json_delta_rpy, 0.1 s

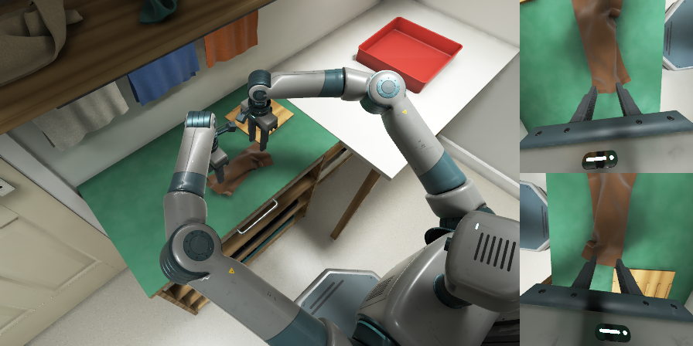R 721 -59 72, 1 3 -100, 100 0 1, 46. L 718 135 71, 1 -3 -100, -100 0 -1, 46. Base. Camera 245 365 903, 39 -35 -85, -67 -74 0

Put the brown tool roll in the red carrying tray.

{"right": {"position": {"x": -0.5, "y": -0.3, "z": -7.3}}, "left": {"position": {"x": -0.9, "y": 0.1, "z": -8.0}, "rotation": {"roll": 0.3, "pitch": -0.2, "yaw": 0.1}}}
